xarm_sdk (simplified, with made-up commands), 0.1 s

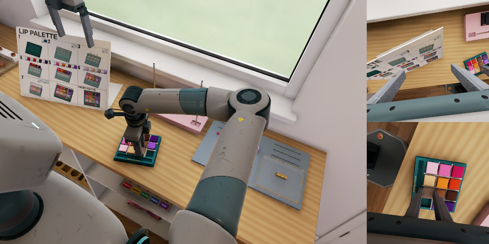R 456 102 38, 0 0 -100, 95 31 0, 28. L 605 458 317, 0 0 -100, 0 -100 0, 128. Base. Camera 42 -243 813, 60 26 -76, 45 -89 6
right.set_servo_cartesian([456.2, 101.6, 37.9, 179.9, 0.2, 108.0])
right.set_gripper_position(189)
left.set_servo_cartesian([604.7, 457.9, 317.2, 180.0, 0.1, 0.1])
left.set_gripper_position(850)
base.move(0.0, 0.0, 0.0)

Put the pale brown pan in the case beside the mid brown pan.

right.set_servo_cartesian([456.1, 101.7, 38.1, 179.9, 0.2, 108.0])
right.set_gripper_position(3)
left.set_servo_cartesian([604.7, 457.8, 317.3, 180.1, 0.1, 0.1])
base.move(0.1, 0.0, 0.0)
